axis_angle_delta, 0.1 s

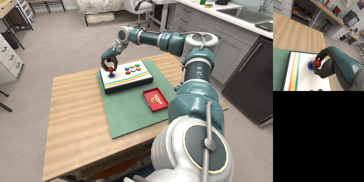R 539 -470 115, 0 0 -100, 91 42 0, 27, tips 14 26 124, 24 68 125, 6 67 125, -10 41 58, -22 41 53. Head -56 47. Camera 96 -72 554, 37 -56 -74, -83 -55 0

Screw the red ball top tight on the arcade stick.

position: 0.0 0.0 0.0; rotation: 0.00 0.00 -1.00 21.5; gripper: 1.2; thumb: 0.4 1.3 -0.3; index: -0.2 -0.8 -0.2; middle: 0.0 -0.7 -0.3; ring: 0.0 0.1 -0.1; little: 0.0 0.1 -0.1
